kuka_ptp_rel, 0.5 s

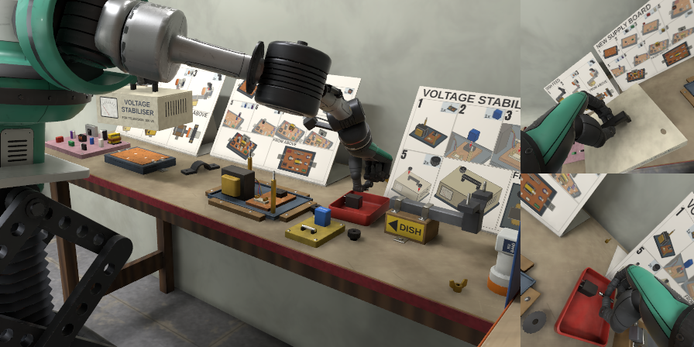R joints 74 61 -86 81 55 -40 35, 609 -381 771, 0 -8 -100, 100 -1 0, 0, tips 19 37 106, 19 53 108, 7 45 62, -10 43 56, -22 42 51. L joints 91 63 -75 134 57 -92 78, 449 179 985, -1 0 -100, -98 -19 0, 8, tips 15 -36 124, 24 -59 125, 8 -59 126, -9 -34 65, -21 -40 53. Torso joints 226. Base. Camera -419 -915 1192, 73 60 -32, 64 -77 1

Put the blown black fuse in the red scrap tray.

R: PTP_REL {A1 -2.66, A2 -1.94, A3 -3.01, A4 -5.40, A5 -1.50, A6 6.52, A7 1.32}
L: PTP_REL {A1 0.09, A2 0.08, A3 0.10, A4 0.09, A5 0.12, A6 -0.06, A7 -0.01}
L: GRIP(0.0)
